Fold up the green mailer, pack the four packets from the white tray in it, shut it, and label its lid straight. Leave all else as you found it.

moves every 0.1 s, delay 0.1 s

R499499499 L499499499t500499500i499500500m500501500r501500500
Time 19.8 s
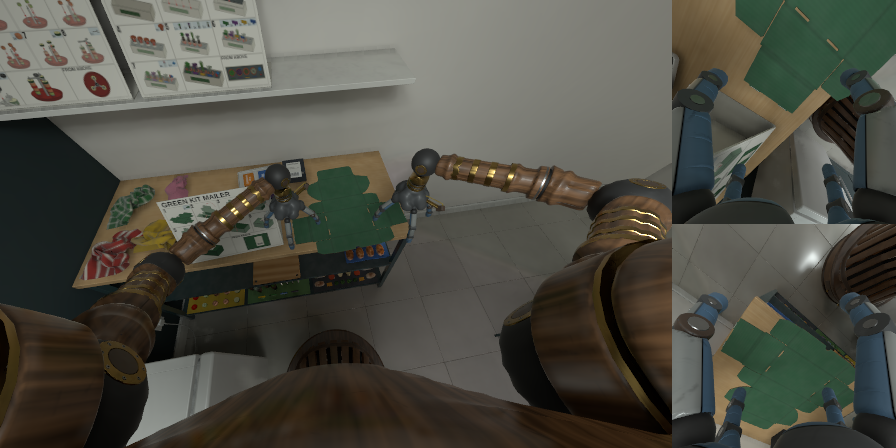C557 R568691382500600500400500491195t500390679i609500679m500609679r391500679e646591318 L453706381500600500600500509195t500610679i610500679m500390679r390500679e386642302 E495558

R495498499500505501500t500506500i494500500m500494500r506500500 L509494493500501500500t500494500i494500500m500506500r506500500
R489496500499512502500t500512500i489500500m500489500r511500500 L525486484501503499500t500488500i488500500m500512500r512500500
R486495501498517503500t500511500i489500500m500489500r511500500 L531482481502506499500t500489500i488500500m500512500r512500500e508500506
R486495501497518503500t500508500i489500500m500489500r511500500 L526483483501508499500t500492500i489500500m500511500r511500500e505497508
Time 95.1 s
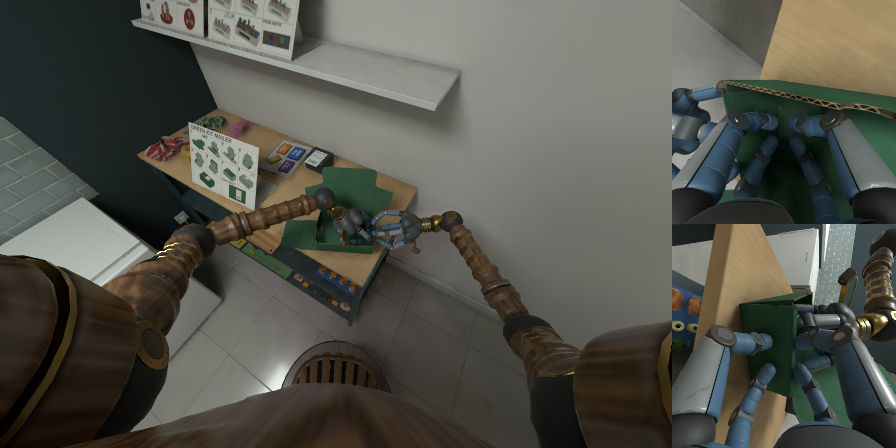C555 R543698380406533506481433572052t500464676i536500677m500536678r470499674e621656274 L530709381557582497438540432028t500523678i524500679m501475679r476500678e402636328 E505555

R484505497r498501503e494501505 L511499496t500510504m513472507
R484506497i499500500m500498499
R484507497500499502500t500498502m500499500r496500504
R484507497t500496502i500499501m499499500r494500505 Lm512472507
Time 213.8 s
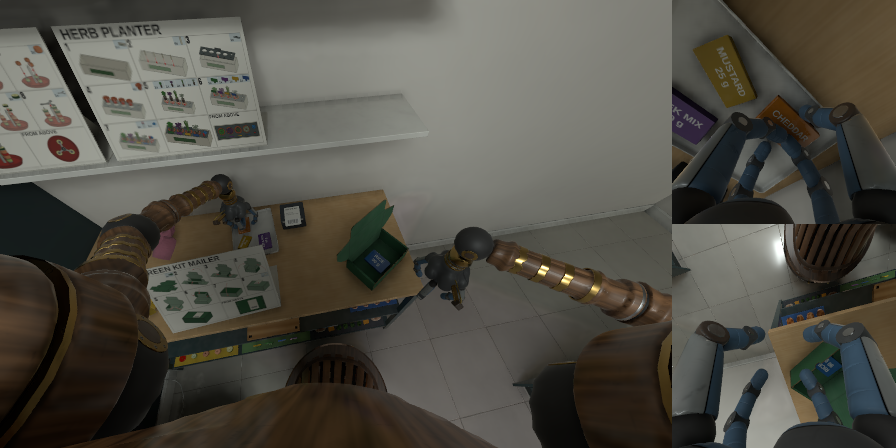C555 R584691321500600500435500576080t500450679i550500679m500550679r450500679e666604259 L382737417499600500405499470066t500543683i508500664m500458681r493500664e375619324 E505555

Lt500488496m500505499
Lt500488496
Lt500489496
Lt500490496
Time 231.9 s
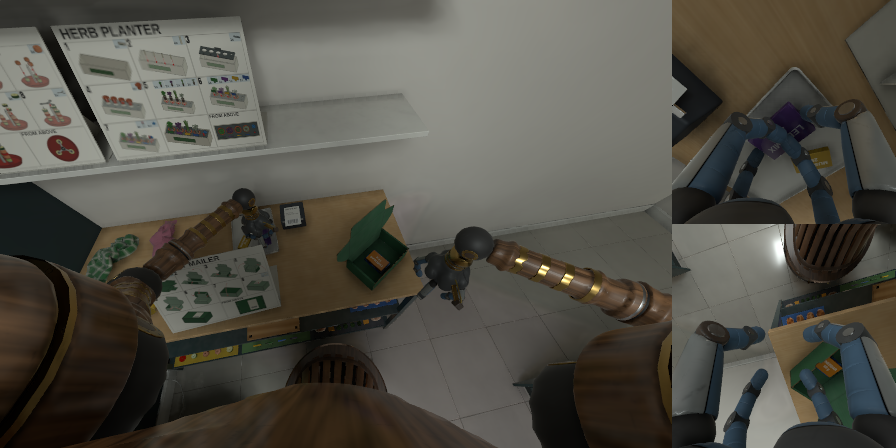C555 R584690321500600500435500576080t500450679i550500679m500550679r450500679e666604259 L413733393500600501531501405085t500545679i508500664m500440681r493500663e374641298 E505555

L512469503499508500500e495486514
L509480502500506500500e497489511
hold
hold
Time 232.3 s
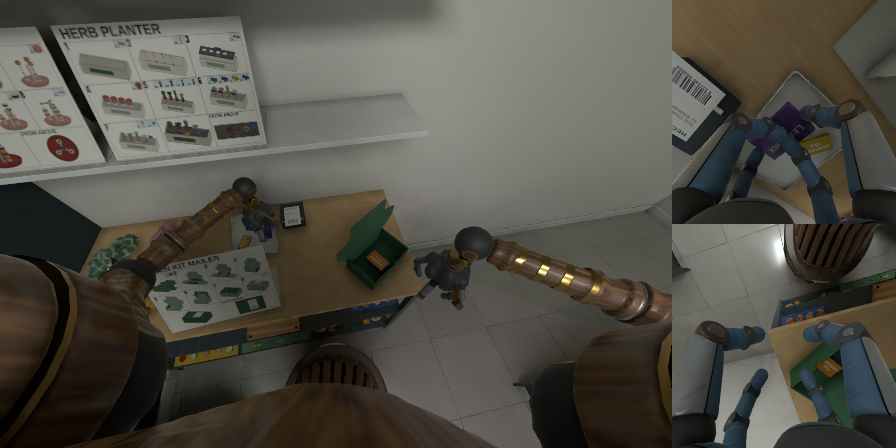C555 R584690321500600500435500576080t500450679i550500679m500550679r450500679e666604259 L418720395500600501522501402085t500545679i508500664m500440681r493500663e371636302 E505555

hold
L513490503500502499500
L527481506500505500500
L537481501500508500500
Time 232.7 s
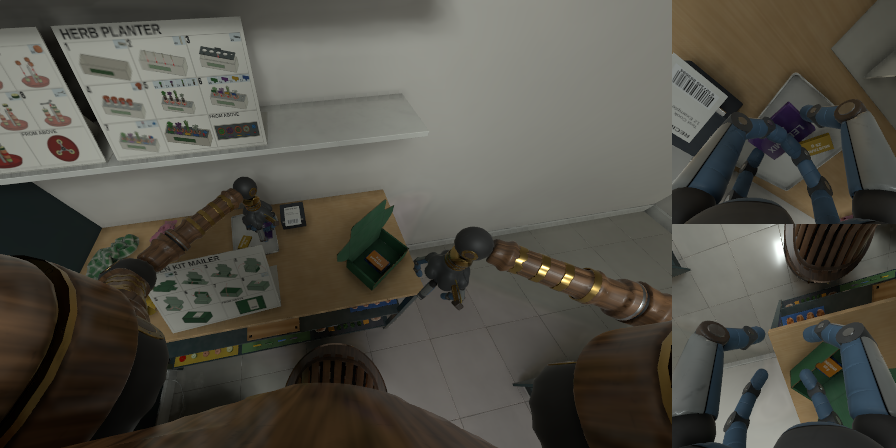C555 R584690321500600500435500576080t500450679i550500679m500550679r450500679e667604259 L420719396501600500520500402085t500545679i508500664m500440681r493500663e372636303 E505555

L541486493500510500500e509496516
L545491482500513500500e509499511
L548495472500515500500e510503507
L547497466500515500500e509506504
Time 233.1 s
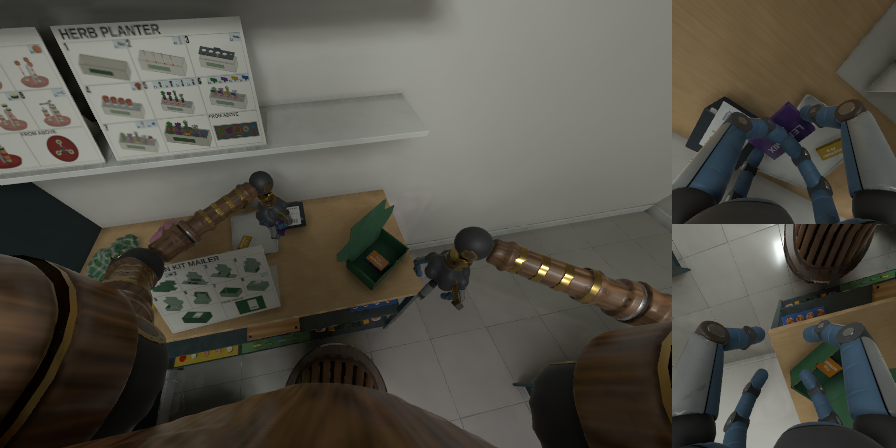C555 R584691321500600500435500576080t500450679i550500679m500550679r450500679e666604259 L437713393500600500505500400085t500545679i508500664m500440681r493500663e375635309 E505555

L542498463500515500500e507506502
L535498458499515499500e503505497
L527498453499514499500e499505492
L518499448499514500500e493504487
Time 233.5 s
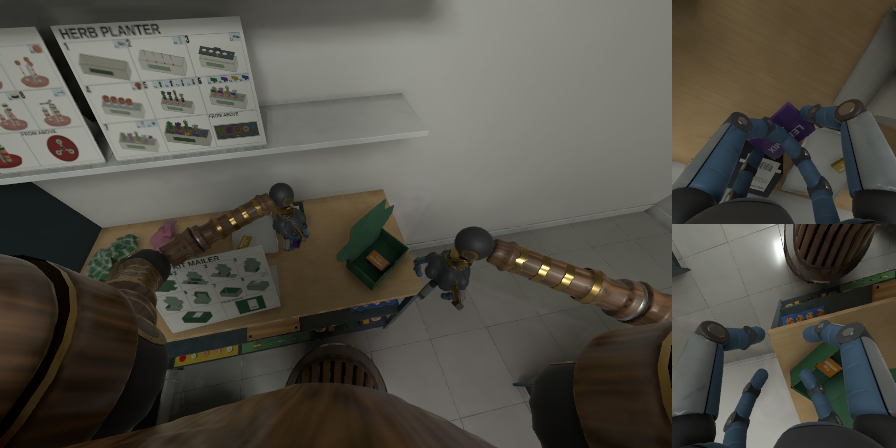C555 R584690321500600500435500576080t500450679i550500679m500550679r450500679e666603259 L455712380500600501484501401085t500545679i508500664m500440681r493500663e377637308 E505555

L513500444499514500500e490503484
L511500443499513499500e490502484
L512500443499512500500e492502487
L516500448499512500500e498503494
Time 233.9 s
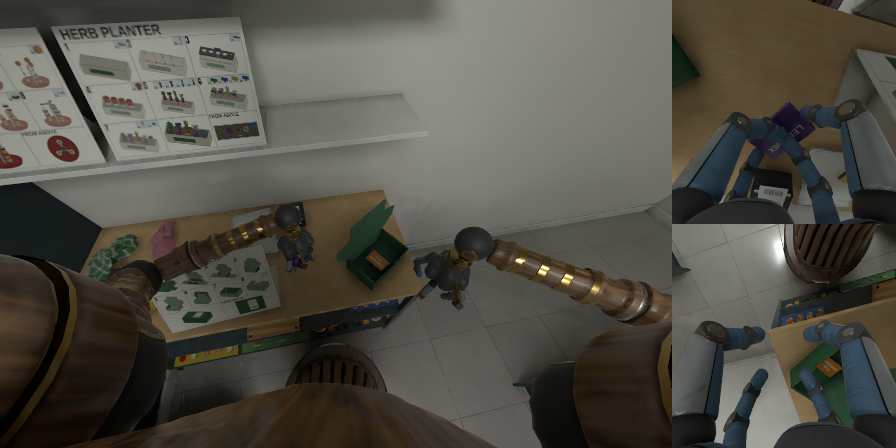C555 R584690321500600500435500576080t500450679i550500679m500550679r450500679e666604259 L463712357500600501463501407085t500545679i508500664m500440681r493500663e373639301 E505555

L522500453499511500500e505504501
L529500460499510500500e515508508
L536499465499510500500
L543499470499509500500
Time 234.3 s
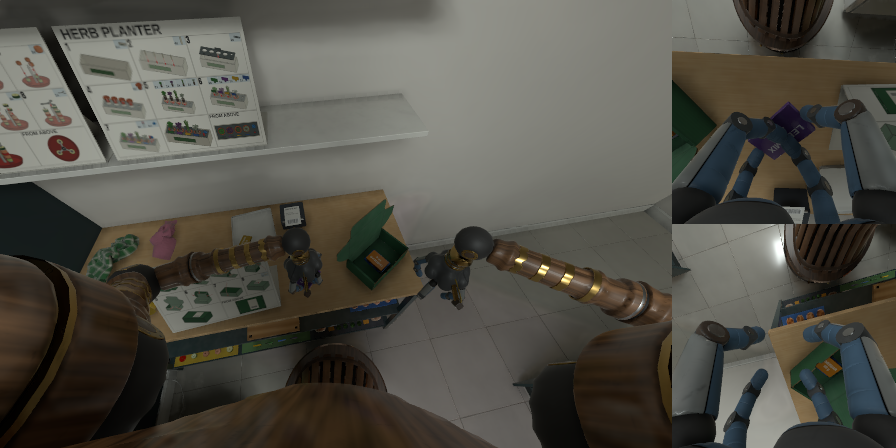C555 R584690322500600500435500576080t500450679i550500679m500550679r450500679e666604260 L472712335500600501448501415085t500545679i508500664m500440681r493500663e375641301 E505555

L548500475499508500500
L552500481499508500500
L553499488500507500500
L551499496500506499500
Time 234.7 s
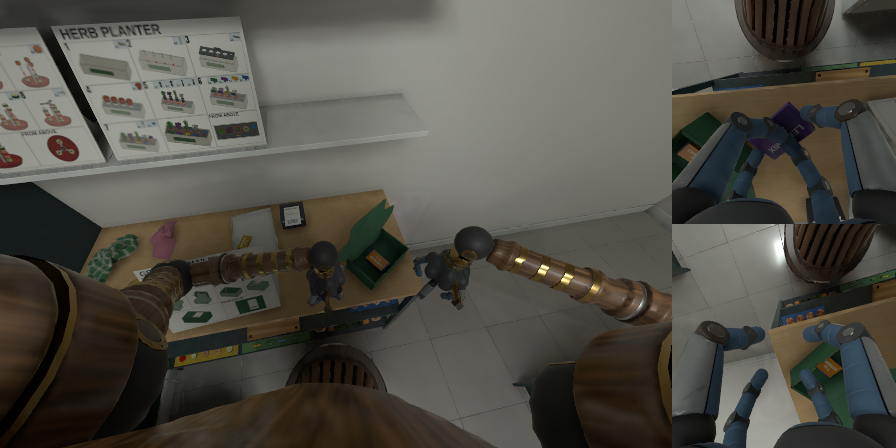C555 R584690322500600500435500576080t500450679i550500679m500550679r450500679e666604260 L495712322500600500435500424085t500545679i508500664m500440681r493500663e392649309 E505555

L548500505500505499500
L544500514501504499500
L541500522
L537500532501501499500e537493521
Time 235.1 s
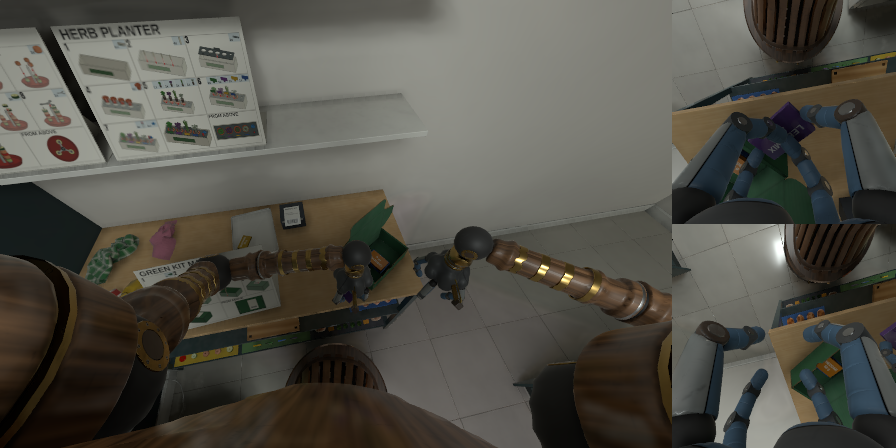C555 R583690322500600500435500576080t500450679i550500679m500550679r450500679e665604260 L517712324499600499429499429085t500545679i508500664m500440681r493500663e414654315 E505555

L534500540501501498500e534487525
L533500547501501498500e532484525
L531500550e533482524
L529501550e532481522
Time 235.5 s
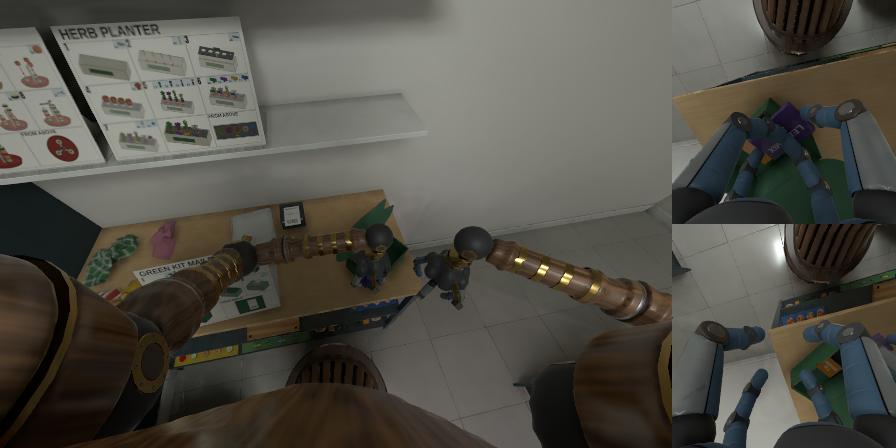C555 R583690321500600500435500576080t500450679i550500679m500550679r450500679e665604260 L533712341499600499428498430085t500545679i508500664m500440681r493500663e431649325 E505555

L526504547e530482519
L519512536e524487512
L512521525
L505528515
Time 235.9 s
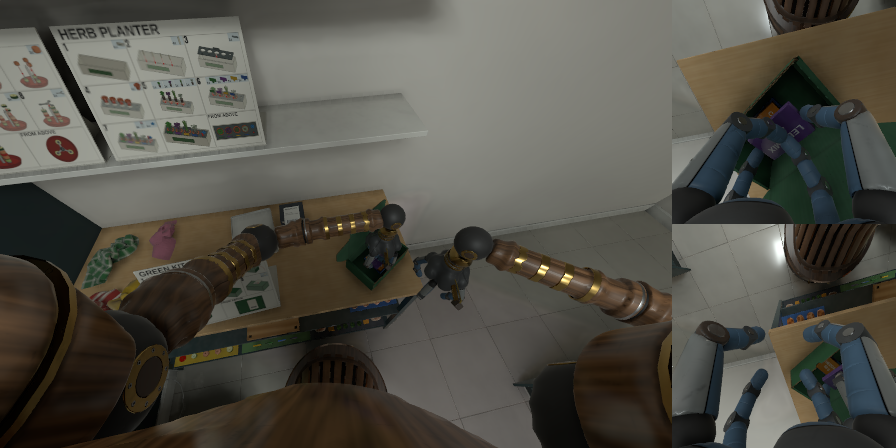C555 R583690321500600500435500576080t500450679i550500679m500550679r450500679e665604259 L544715358499600498428498431085t500545679i508500664m500440681r493500663e444642333 E505555

L500529509
L498524505
L497517503
L498509501
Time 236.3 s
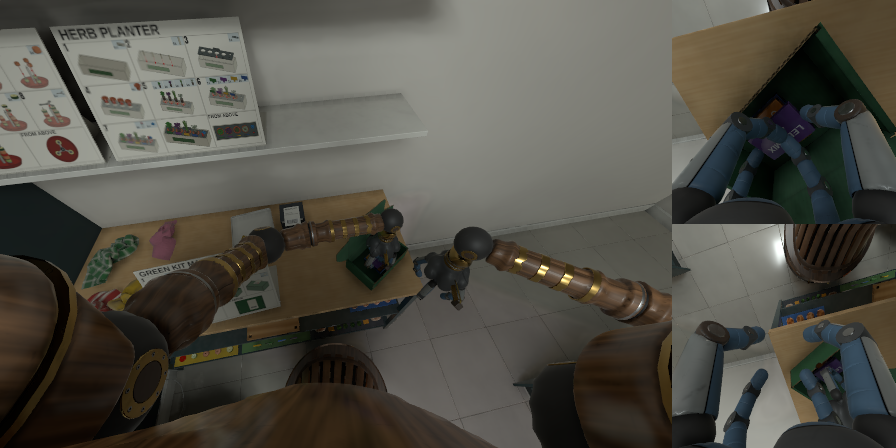C555 R583690321500600500435500576080t500450679i550500679m500550679r450500679e665604259 L547728364500600499428499431085t500545679i508500664m500440681r493500663e449644331 E505555

hold
hold
hold
hold
hold
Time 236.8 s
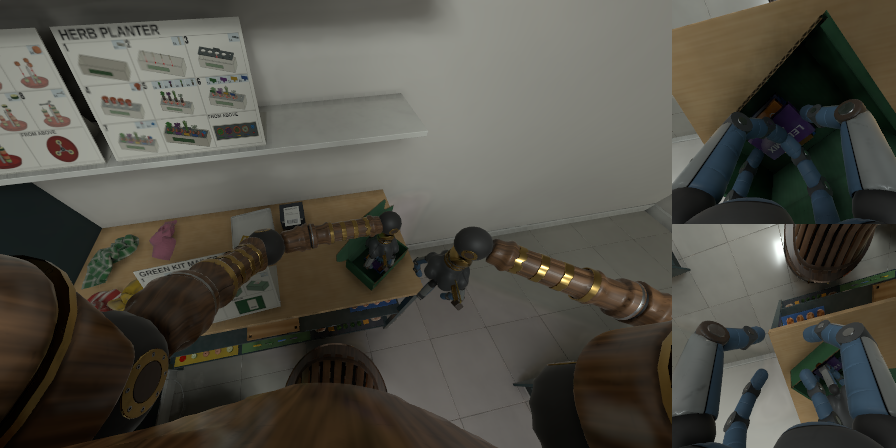C555 R583690321500600500435500576080t500450679i550500679m500550679r450500679e665604259 L547731364500600500428500430085t500545679i508500664m500440681r493500663e449644330 E505555

L498498499
hold
L498499499
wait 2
Lt500506500i497500500m500497499r503500500
Lt500505499i495500496r505500496
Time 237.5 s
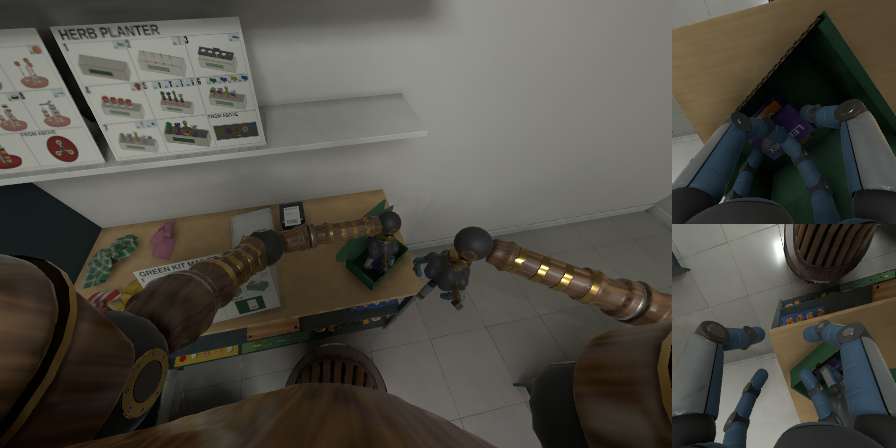C555 R583690321500600500435500576080t500450679i550500679m500550679r450500679e665604259 L546731364500600500428500430085t500545679i508500664m500440681r493500664e448644330 E505555

hold
Lt500506500i495500496m500498499r505500496
Lt500508500i495500496m500500499r505500496
Lt500508500
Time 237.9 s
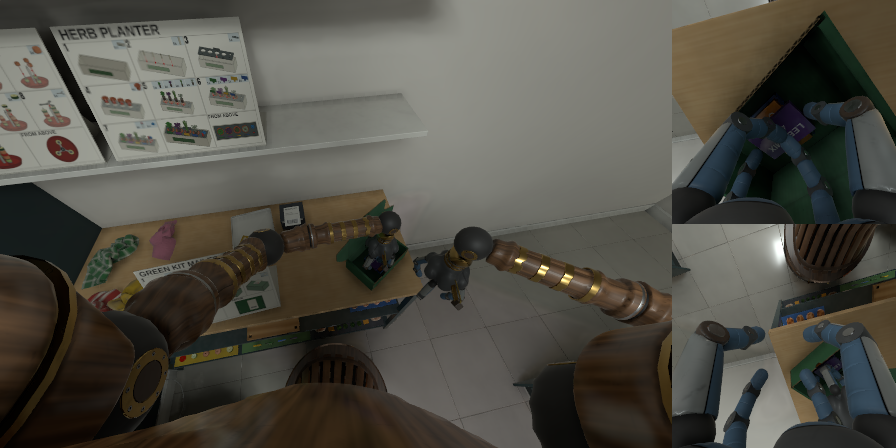C555 R583690321500600500435500576080t500450679i550500679m500550679r450500679e665604259 L546731364500600500428500430096t500552679i508500664m500437679r493500664e448644330 E505555

Lt500508500
hold
hold
hold
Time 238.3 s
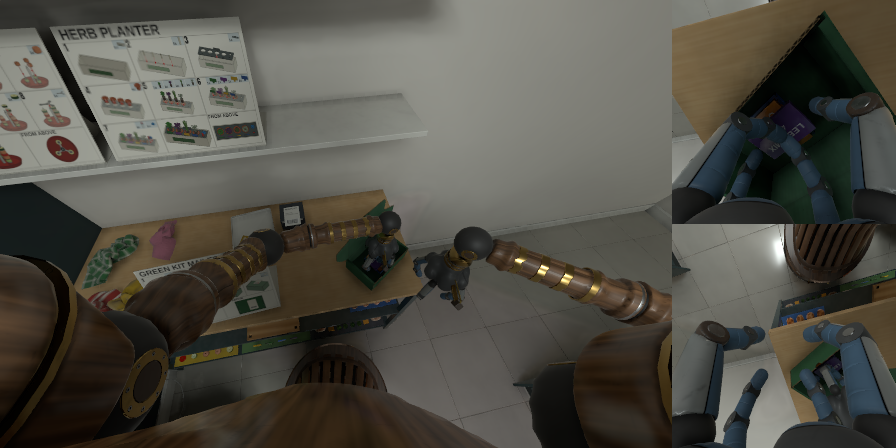C555 R583690321500600500435500576080t500450679i550500679m500550679r450500679e665604259 L546731364500600500428500430104t500562679i508500664m500437679r493500663e448644330 E505555

Lt500501500
hold
L498496498
L497477496e496493507
L496459492e491490510
L491458484e486495506
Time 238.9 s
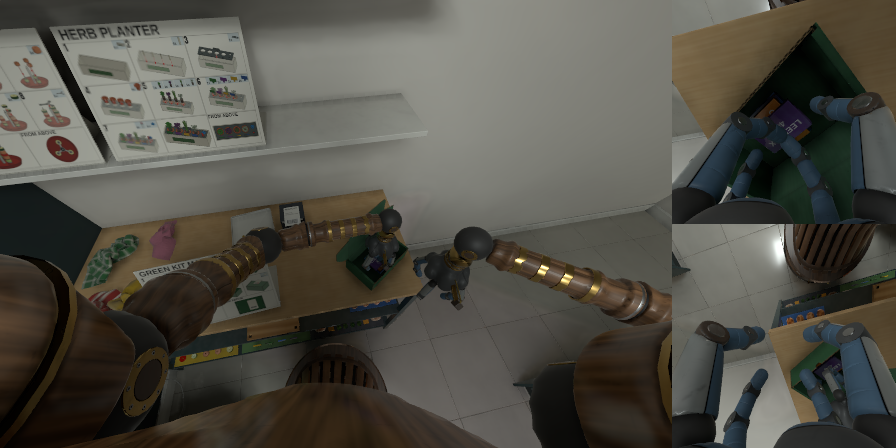C555 R583691321500600500435499576080t500450679i550500679m500550679r450500679e665604259 L546724363500600500428500430105t500562679i508500664m500437679r493500663e446644331 E505555

L484468474e482502499
L476481462e476510490
L470491454e471516482
L467496449e470518478
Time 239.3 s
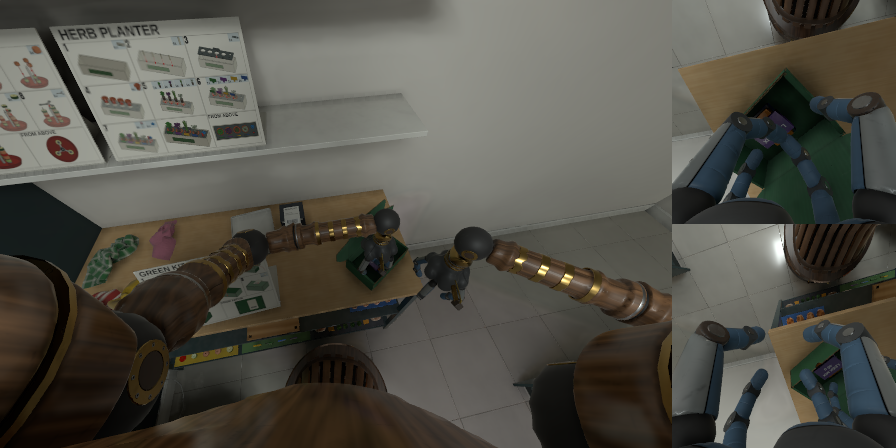C555 R583690321500600500435499576080t500450679i550500679m500550679r450500679e665604259 L538712350501600501428501430105t500562679i508500664m500437679r493500663e437645330 E505555

L466497449e470516477
L465498454e470513478
L463498460499499501500e468510479
L459497468e465505482
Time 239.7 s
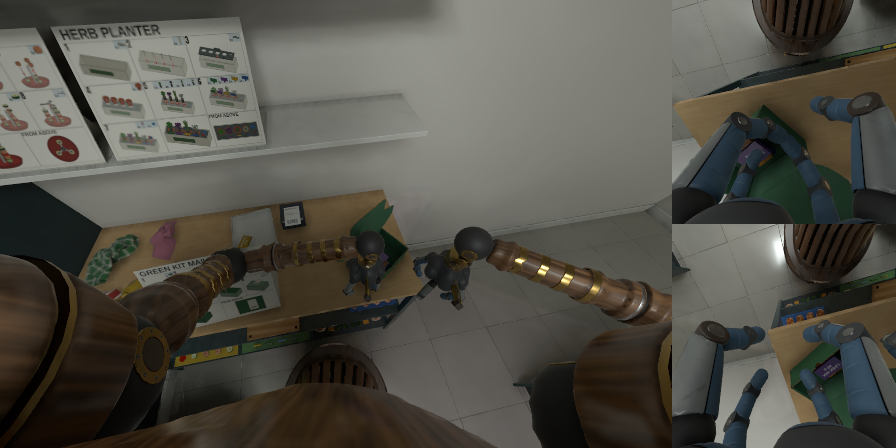C555 R583690321499600500435499576080t500450679i550500679m500550679r450500679e666604260 L524711330502600501428502430105t500562679i508500664m500437679r493500663e422652320 E505555

L456498476499498502500e462499484
L453498485499497502500e459494486
L450498493499497501500
L446498502499497501500
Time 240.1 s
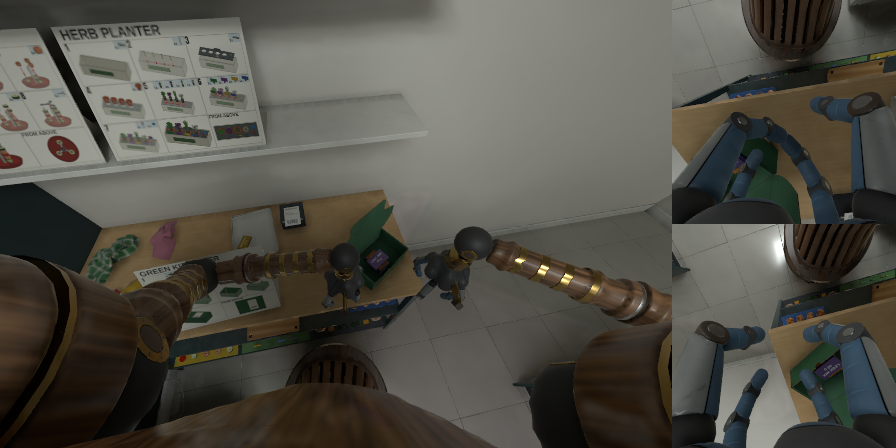C555 R583691322500600500435499576080t500450679i550500679m500550679r450500679e666604260 L505710322501600501431502428105t500562679i508500664m500437679r493500663e404652311 E505555

L444499510499496501500
L447499517499496501500
L451498522499495501500
L457498528499495501500
